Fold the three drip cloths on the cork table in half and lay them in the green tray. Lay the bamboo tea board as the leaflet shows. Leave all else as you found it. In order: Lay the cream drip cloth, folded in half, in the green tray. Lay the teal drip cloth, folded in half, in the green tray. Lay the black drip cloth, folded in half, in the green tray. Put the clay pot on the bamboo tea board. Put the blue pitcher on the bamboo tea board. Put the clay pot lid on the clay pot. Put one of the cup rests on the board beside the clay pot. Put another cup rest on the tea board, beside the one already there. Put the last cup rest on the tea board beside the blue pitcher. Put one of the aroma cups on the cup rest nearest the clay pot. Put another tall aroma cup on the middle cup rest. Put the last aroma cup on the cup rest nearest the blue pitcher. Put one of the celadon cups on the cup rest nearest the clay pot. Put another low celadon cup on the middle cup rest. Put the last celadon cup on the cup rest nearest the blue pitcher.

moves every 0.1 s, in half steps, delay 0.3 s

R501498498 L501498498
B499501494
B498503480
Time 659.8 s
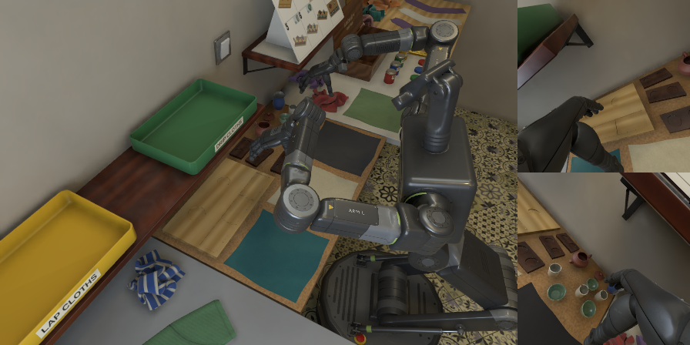C546 R559711569500600500403500525096t515488623i521606624m504606625r487607622l472604602e660653563 L513708474500600500597500475096t515512623i521394624m504394625r487393622l472396602e524671389

R502496497 B496506461
B494508446
B493510437
B494510437
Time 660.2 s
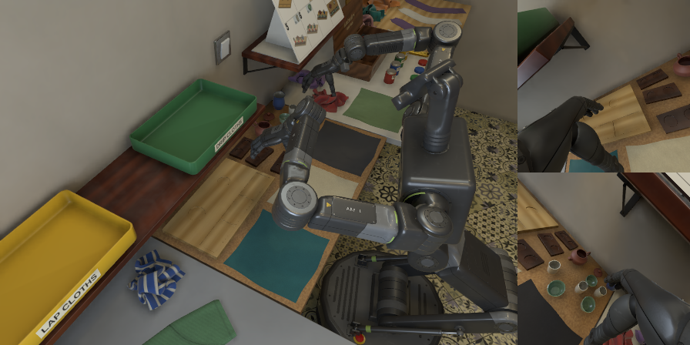C546 R564712571500600500404500528096t515488623i521606624m504606625r487607622l472604602e663653562 L514708477500600500596500472096t515512623i521394624m504394625r487393622l472396602e523671391

B495508444
B496506459
L498500499 B497503478
hold
